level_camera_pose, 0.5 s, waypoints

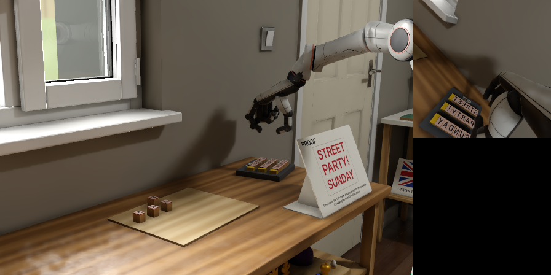R 216 338 1629, 0 100 0, -89 0 45, 30, tips 23 30 157, 23 102 158, 9 62 105, -14 57 94, -30 56 85. Base. Camera 1218, 0 21 98, 100 -1 0
R554585657500600500411500545030t500500500i500500500m500500500r500500500l500500500 B500500500

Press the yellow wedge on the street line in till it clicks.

R556585659500600500411500545029
